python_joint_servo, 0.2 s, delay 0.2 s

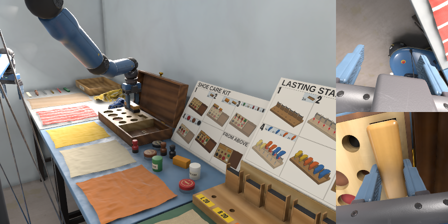R joints 7 43 44 0 -87 129, 666 -291 83, 0 0 -100, 69 -72 0, 39. L joints 16 19 95 0 -114 -16, 519 339 138, 0 0 -100, 0 -100 0, 94. Torso joints 695. Base. Camera -808 -805 548, 93 20 -31, 21 -98 0
right.servo_j([0.128, 0.748, 0.777, -0.003, -1.521, 2.254])
right.gripper.move(0.039)
left.servo_j([0.275, 0.323, 1.666, 0.000, -1.990, -0.275])
left.gripper.move(0.094)
torso.move(0.695)
base.move(0.000, 0.000, 0.000)

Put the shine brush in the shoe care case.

right.servo_j([0.127, 0.758, 0.732, -0.005, -1.493, 2.255])
right.gripper.move(0.032)
